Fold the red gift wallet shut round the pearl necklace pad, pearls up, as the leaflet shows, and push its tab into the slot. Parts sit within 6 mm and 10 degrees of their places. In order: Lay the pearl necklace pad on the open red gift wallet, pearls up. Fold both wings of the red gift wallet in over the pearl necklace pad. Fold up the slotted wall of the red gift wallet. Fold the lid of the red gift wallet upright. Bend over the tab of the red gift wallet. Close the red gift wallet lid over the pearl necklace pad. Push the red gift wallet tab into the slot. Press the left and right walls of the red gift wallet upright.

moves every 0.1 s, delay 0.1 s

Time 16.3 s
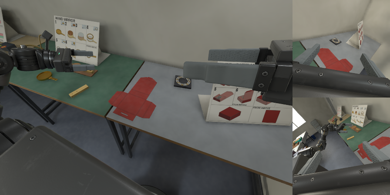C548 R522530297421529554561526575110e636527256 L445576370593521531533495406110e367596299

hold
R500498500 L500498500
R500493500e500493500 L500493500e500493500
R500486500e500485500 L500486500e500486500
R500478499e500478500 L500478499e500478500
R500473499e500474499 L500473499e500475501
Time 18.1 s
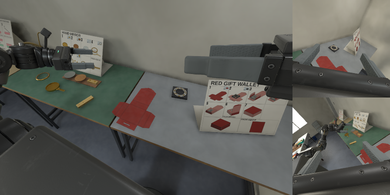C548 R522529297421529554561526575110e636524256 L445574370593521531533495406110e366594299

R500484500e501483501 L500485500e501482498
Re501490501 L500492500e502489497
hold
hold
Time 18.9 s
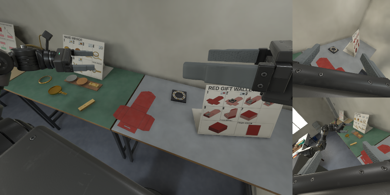C548 R522531297421529554561526575110e636527256 L445576370593521531533495406110e367596299

B514500515
R501500501 B531501531
L500502504 B546502547
R502502510 B554503554
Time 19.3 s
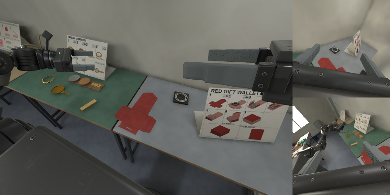C548 R522530297421529555561525575110e637527263 L445575371593521531533495406110e367596301

B555503555
B548502547
B536501536
B520500520
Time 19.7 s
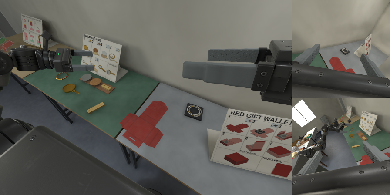C549 R522531297421529554561526575110e636526257 L445576370593521531533494406110e366596297

hold
L501497495
R501499496
hold
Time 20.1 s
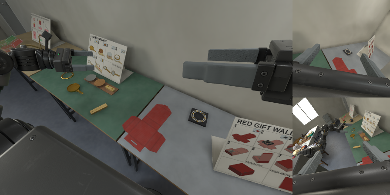C548 R522530297421529554561525575110e636527257 L445575370593521531533495406110e367596299

hold
hold
hold
hold
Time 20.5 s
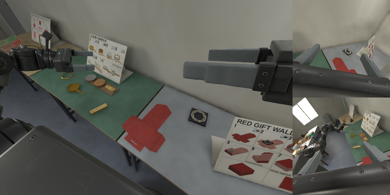C548 R522531297421529554561526575110e636526255 L445576370593521531533495406110e367596298

R502498504500501502495 L505504500499499500496
R505497513499503503483 L510510504497499500488
R510495525498505506500 L520519508495498499500
R515495534497508508473 L528526510493497499481
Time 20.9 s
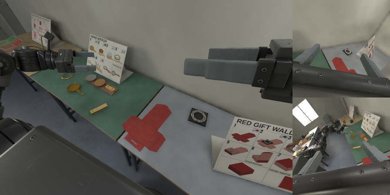C548 R523530300422527556562528573095e637529257 L447578371592522531534492406099e368597300

R520499542496511510500 L537534511491496499500
R525504546495514511479 L543537511490496500490
R528514546494515510500 L547539510490496500500
R529524543494516509482 L549540509490497501490
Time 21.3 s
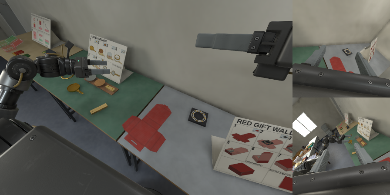C548 R531530316427521566568540562058e638538258 L462591375591525533538481409077e373602304

R529535536493516506500 L550538507490497501500e529520522
R528543530493516505486 L552537505490498502490e534522524
R527549522492516503500 L553535502491498503500e538523524
R526554515492514501489 L555534500491499504491
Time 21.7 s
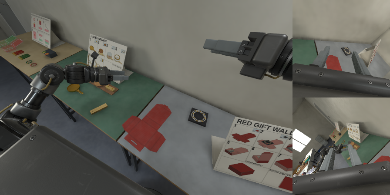C548 R541543329440522577575551543030e639550258 L481605378590531532541470414057e385610313

R524555509492513499500e505522495 L555532498492499504500
R521557505492512498491e503521495 L555532497492500505490
R519558500492511498500 L555531495493500506500
R518560496492510497497 L556530494493500506491
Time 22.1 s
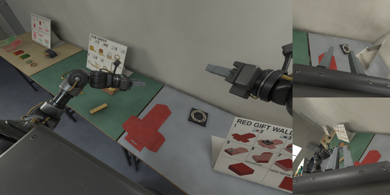C548 R550565333454531583581554525010e640559256 L501618377588539529543464417038e402617321

R517559494492509497500 L556529492494500507500
R516559491492508496495 L556528490494501508490e553513516
R515559489492508496500 L556528489495501509500
R514558486492507496500 L555527488495501509490
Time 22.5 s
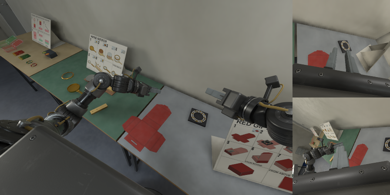C548 R556588330465542584585552509000e641571253 L523629374584549524546461420019e422622327

R513558484491507495500 L555527487496500510500
R512558481491506495500 L555528486497500510492
R512557480492506495500e497528486 L554528487499501511500
R512557478492505495500 L553528488500501512500
